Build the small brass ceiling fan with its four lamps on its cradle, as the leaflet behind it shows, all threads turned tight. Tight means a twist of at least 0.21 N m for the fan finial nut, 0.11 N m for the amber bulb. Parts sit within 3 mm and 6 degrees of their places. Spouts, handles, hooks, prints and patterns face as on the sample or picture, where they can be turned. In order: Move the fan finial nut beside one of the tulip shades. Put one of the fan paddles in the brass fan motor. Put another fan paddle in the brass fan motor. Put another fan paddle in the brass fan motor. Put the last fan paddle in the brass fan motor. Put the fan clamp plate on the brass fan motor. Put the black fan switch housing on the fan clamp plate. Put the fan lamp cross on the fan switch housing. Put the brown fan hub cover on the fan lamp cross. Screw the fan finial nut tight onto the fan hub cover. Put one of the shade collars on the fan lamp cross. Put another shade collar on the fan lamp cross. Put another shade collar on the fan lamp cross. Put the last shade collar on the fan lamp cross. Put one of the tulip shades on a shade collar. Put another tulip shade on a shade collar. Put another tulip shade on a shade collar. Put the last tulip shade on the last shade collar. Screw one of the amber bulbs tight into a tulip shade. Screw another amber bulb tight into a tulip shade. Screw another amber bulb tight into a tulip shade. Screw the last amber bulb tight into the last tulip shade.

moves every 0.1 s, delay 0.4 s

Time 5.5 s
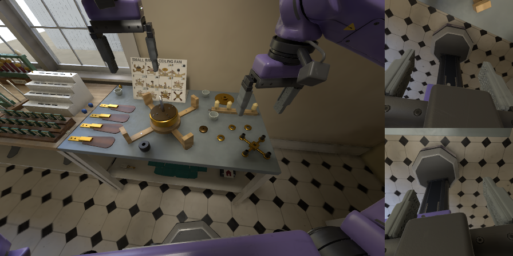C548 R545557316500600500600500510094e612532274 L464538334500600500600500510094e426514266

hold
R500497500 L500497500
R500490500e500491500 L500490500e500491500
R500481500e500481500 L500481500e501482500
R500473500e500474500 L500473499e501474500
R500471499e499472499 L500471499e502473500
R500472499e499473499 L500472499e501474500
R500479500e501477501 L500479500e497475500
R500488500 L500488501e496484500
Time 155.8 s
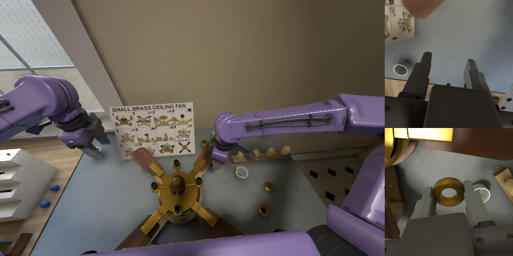C548 R525622312501600500540500592042e601538292 L423595309500600500518500402049e372559246

R451500501 L492499503500485501500
R469505501
R486505501
hold
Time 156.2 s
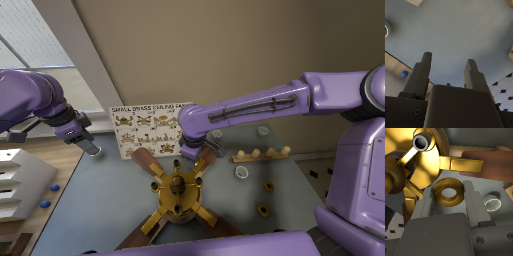C548 R500613309501600500540500592042e578530297 L414594312501600500569500428049e371560243

hold
R500500501
hold
hold
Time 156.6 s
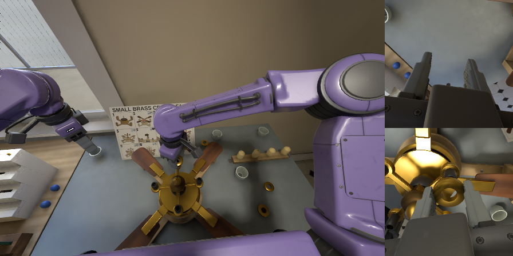C548 R487614308501600500540500592042e565531299 L412594313500600500578500438049e371560242

hold
hold
L501500500
hold
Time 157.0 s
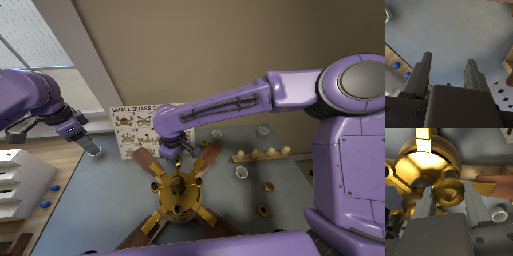C548 R486614309500600500540500592042e565531300 L411594313500600500578500438049e371560242

hold
R499501501
R499504502
R498508503
R499511503
R499514502
R500517501
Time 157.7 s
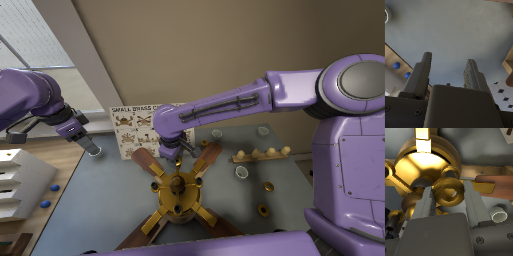C548 R486614309500600500540500592042e565531299 L412594313500600500578500437049e371560242

R500518500
R500517499e497509506
R500513500
R500508500
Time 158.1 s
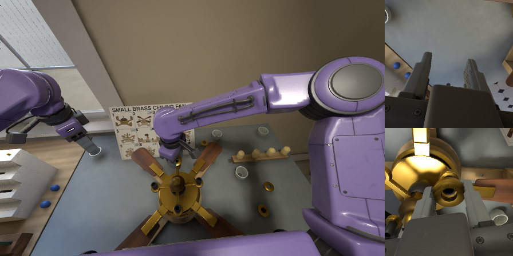C548 R486617310500600500540500592042e564533301 L412594313500600500578500437049e371560242

R500503500
hold
hold
hold
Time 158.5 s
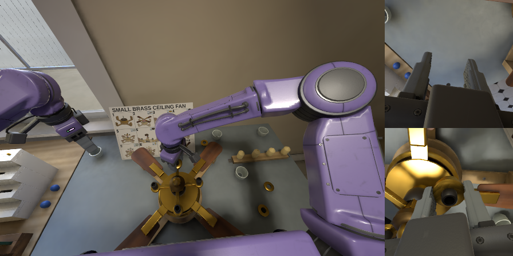C548 R486623310500600500540500592042e562535302 L412594313500600500578500437049e371560242

R500500500500500500525
hold
hold
hold
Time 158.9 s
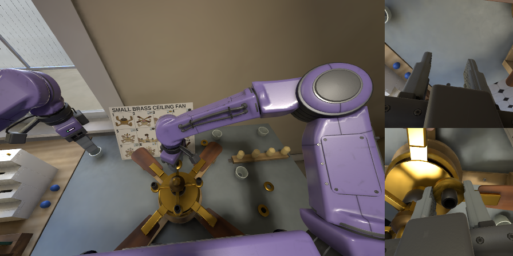C548 R486624310500600500540500592042e562536303 L412594313500600500578500437049e371560242

hold
hold
R500499500
R500494500
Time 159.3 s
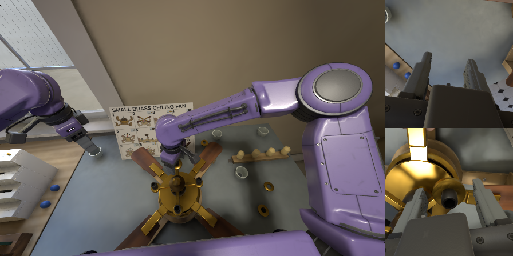C548 R486624310500600500540500592067e562536303 L412594313500600500578500437049e371560242

R501487500
R504476501
R510469503
R524471508e528491491
R538480513e540497493
R553495518e550505494 L501499500
R562507521e555511493
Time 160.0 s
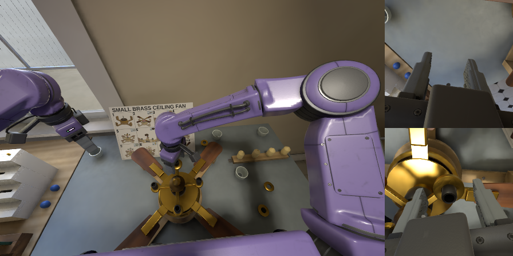C548 R486620310500600500540500592067e563534301 L412594313500600500578500437049e371560242

R567516522e557516491
R567519522e555520489
R566520522e553522486
R566520522e550525483
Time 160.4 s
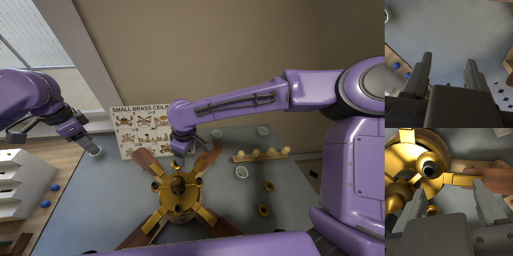C548 R497612314500600500540500592067e576532299 L412594313500600500578500437049e371560242

R567520523e547526480
R568521523e544527478
R567521523e540528477
R567521522e536528476
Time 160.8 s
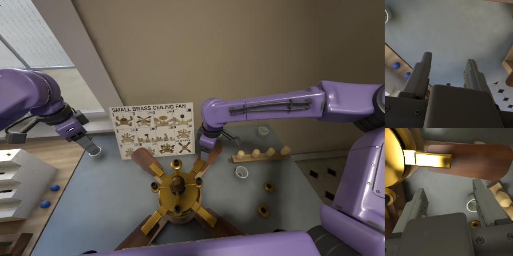C548 R520618322499600500540500592067e596538295 L412594313500600500578500437049e371560242

R567520522e531528476
R567520523e527526476
R567521523e522526479
R567521523
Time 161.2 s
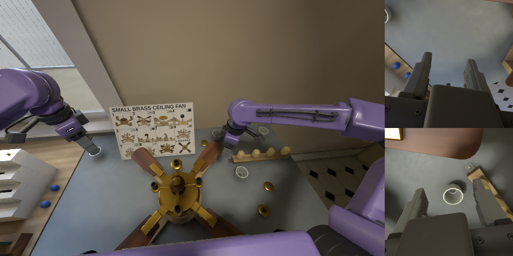C548 R543625330499600500540501592067e612548288 L412594313500600500578500437049e371560242

R565521521
R559519520
R545517515
R530513511
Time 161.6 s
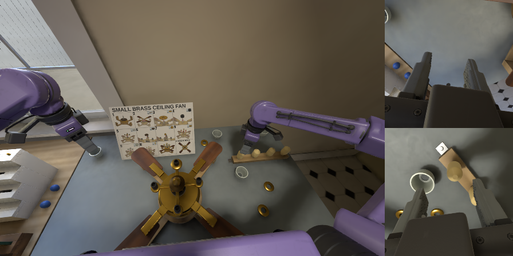C548 R563631338499600500540501592067e623558279 L412594313500600500578500437049e371560242

R515507506
hold
hold
hold
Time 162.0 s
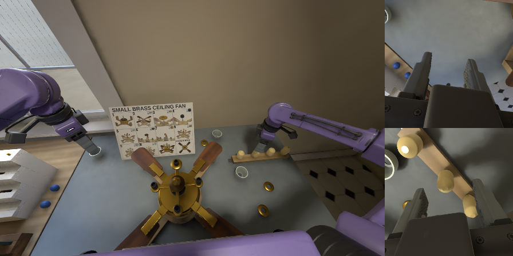C548 R587639346499600499540501592067e627563275 L412594313500600500578500437049e371560242

R500500500 B496500500
B486500500
B470500500
B455500500
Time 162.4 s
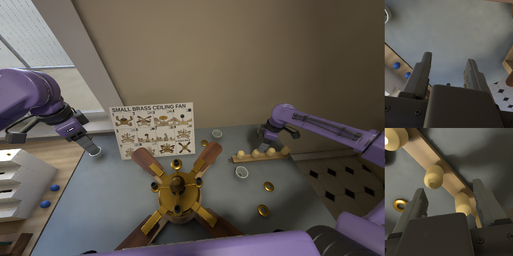C548 R591641347500600500540500592067e627564275 L412594313500600500578500437049e371560242

B444500500
B439500499
B438500499
B443500499
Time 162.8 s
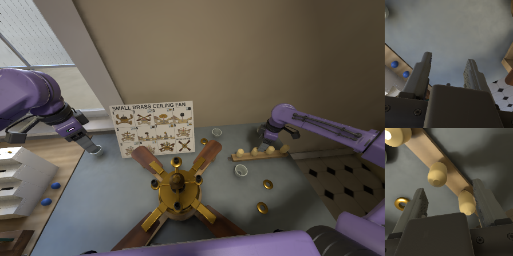C549 R591641346500600499540501592067e627564272 L412595312500600499578500437049e371560240

B452500500
B465500500
R500501502 B481500500
hold
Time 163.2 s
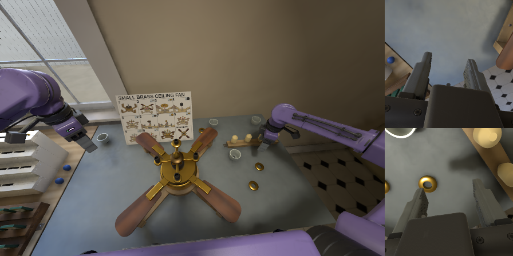C548 R591641347500600500540500592067e627564276 L412594313500600500578501437049e371560243

hold
hold
hold
hold
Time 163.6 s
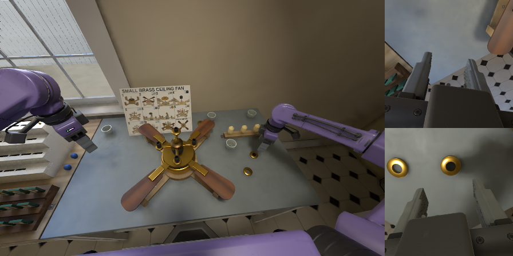C548 R591640348500600501540500592067e627564276 L412594313500600501578501437049e371560244

hold
hold
hold
hold
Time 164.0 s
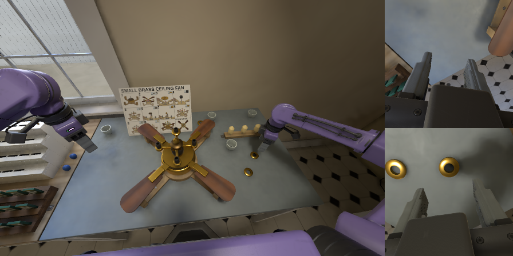C548 R591641347500600500540500592067e627564274 L412594312500600500578500437049e371560242

hold
R500501499
R500508500
R501518500
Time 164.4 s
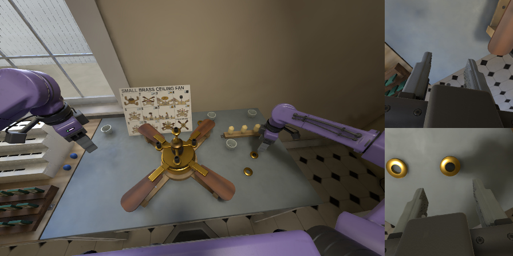C548 R591641347500600500540500592067e627564274 L412594312500600500578500437049e371560242

R502533500
R502544500
R502543500
R501533501
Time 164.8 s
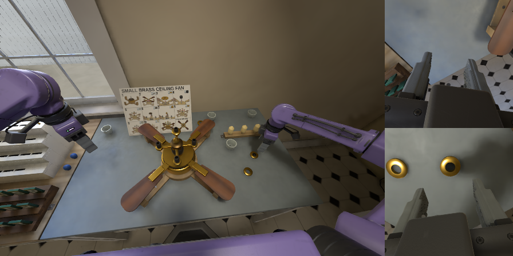C548 R591641347500600500540500592067e627564275 L412594313500600500578500437049e371560243

R501518500
hold
hold
R500500500
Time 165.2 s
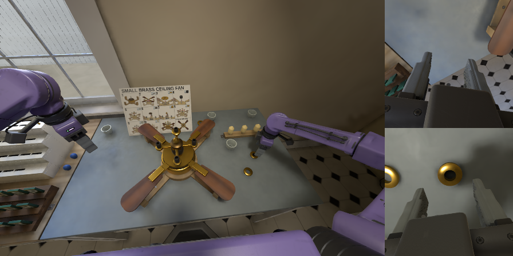C548 R591655347500600499540501592067e625566278 L412594313500600500578500437049e371560242

hold
hold
R500503501
R500506501
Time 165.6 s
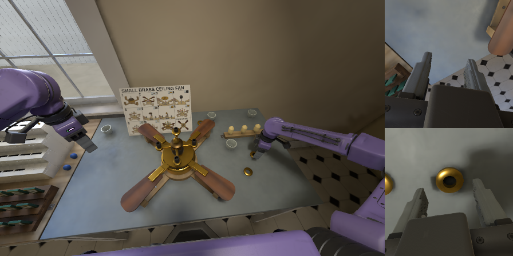C548 R592659347500600500540500592067e625567280 L412594313500600500578500437049e371560242

R500513501
R500517501
R500519500
R500517500
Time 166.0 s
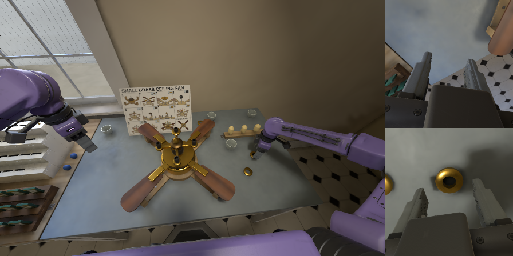C548 R592660347500600500540500592067e625567280 L412594313500600500578500437049e371560242

R500513500e498506504
R500508500e500506501
hold
R500501500500500500460
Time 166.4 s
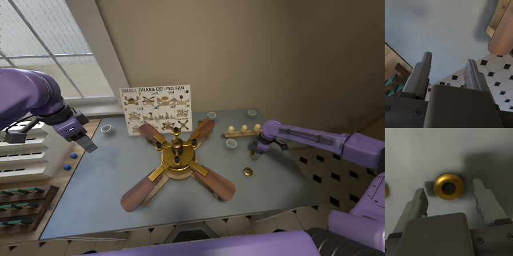C548 R591665348500600500540500592067e623568282 L412594313500600500578500437049e371560242

R500500500500500500460
R500499500500500500460
R500500500500500500490
R499498500500500500490
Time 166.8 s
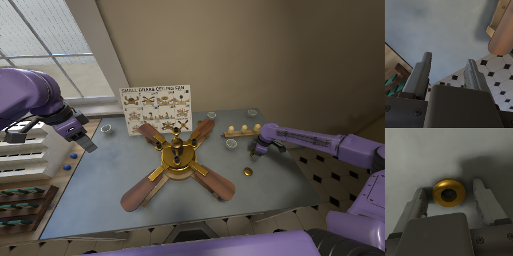C548 R592669348500600500540500592067e623570283 L412594313500600500578500437049e371560242

R498493500500500500490
R496485499
R485474498
R472464496
R456458495
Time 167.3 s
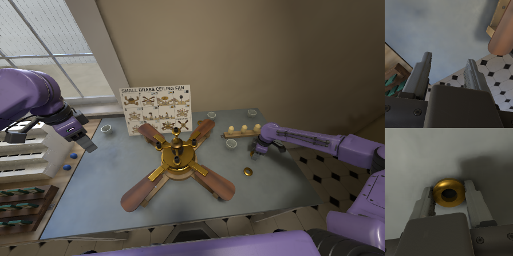C548 R592669348500600500540500592045e623570283 L412594313500600500578500437049e371560242

R445456493
R438456493e485477514
R436457492e481477517
R436457492e477475519
